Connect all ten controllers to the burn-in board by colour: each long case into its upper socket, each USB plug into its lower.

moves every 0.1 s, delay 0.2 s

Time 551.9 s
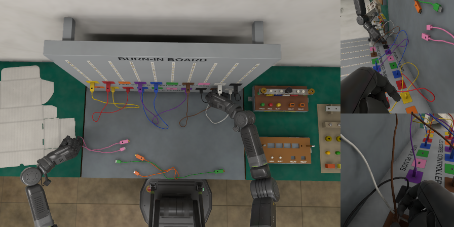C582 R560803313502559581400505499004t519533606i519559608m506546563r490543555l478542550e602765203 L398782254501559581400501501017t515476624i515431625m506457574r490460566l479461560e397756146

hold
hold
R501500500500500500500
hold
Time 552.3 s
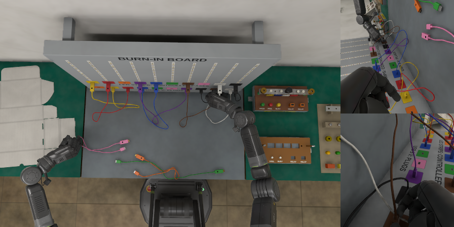C582 R560803312502559581400505499004t518533607i519559609m506546563r490543555l478542550e603766202 L398782255501559581400501501017t515476624i515431625m506457574r490460566l479461560e397756146

hold
hold
hold
Rt502518490i503483489m500499501r500500501l500500501
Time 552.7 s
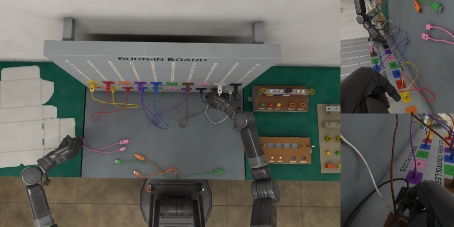C582 R560803312502558581400505499004t518533607i519559609m506546563r490543555l478542550e603766202 L398782255501559581400501501017t515476624i515431625m506457574r490460566l479461560e397756146

Rt501509495i501492494m500499504r500497503l501498502
Rt500499499i499503498m500499508r500497506l501497505
Rt499495500i499507499m500501507r500498509l501498508
Rt499494501i499507500m500500503l500499507
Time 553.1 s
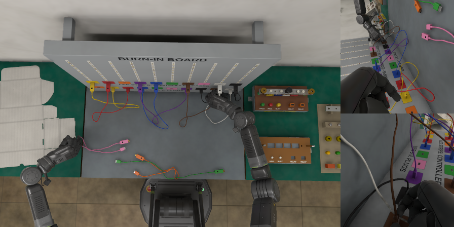C582 R560803312502558581400505499004t518533607i518559608m506545564r490542557l478541551e603766202 L398782255501559581400501501017t515476624i515431625m506457574r490460566l479461560e397756146

Ri499506501m500500502l500500505
Rt500499500i500501500m500500502l500500504
Rm500499504r500500501l500500501
R501501497499501502500l500500499
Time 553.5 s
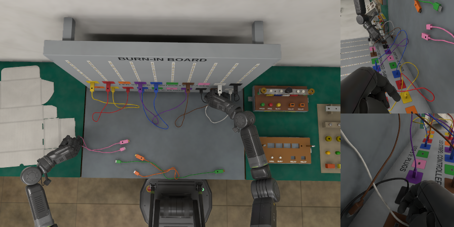C582 R560803312502558581400505499013t517527607i517567608m506545571r490540565l478539559e603766202 L398782255501559581400501501017t515476624i515431625m506457574r490460566l479461560e397756146

R502503490499502504500
R503504488499502505500
hold
R501500497
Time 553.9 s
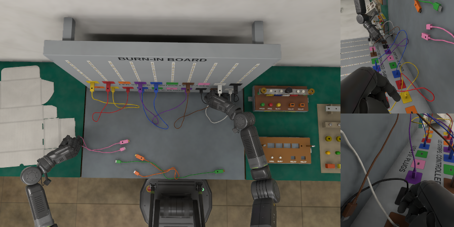C582 R560804311502559581400503500012t517528607i518566607m506543574r490540566l478539560e604767200 L398782255501559581400501501017t515476624i515431625m506457574r490460566l479461560e397756146

hold
hold
R500499491t500498500i500501500
R500498481t500497500i500503500
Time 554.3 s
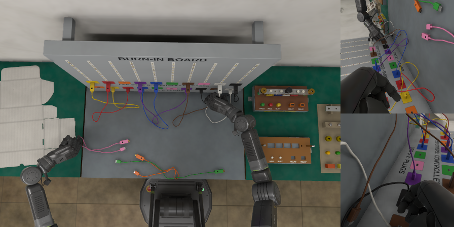C582 R561804309501559581400500501012t517528607i518566607m506543575r490540566l478539560e605768198 L398782255501559581400501501017t515476624i515431625m506457574r490460566l479461560e397756146

R500498470
R499497464
R499497456
R498496452
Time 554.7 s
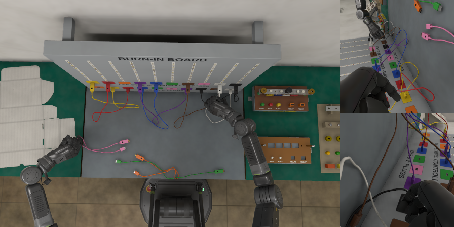C582 R560804303501559581400500501016t517525607i517569607m506544575r490540566l478539560e608770193 L398782255501559581400501501017t515476624i515431625m506457574r490460566l479461560e397756146

R497497455498503500500
R494498464496506501500e500512469
R491499473493511501500
R489500479491514501500
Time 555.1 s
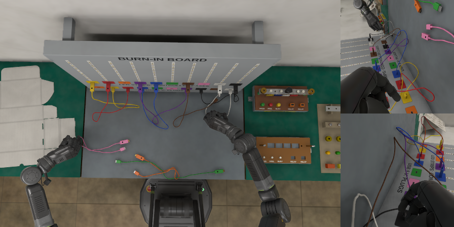C582 R560803285502560580400501502016t517525607i517569607m506544575r490540566l478539560e616773178 L398782255501559581400501501017t515476624i515431625m506457574r490460566l479461560e397756146

R486500484490517502500
R485502488489518503500
R483502493489518503500
R484502497489518503500
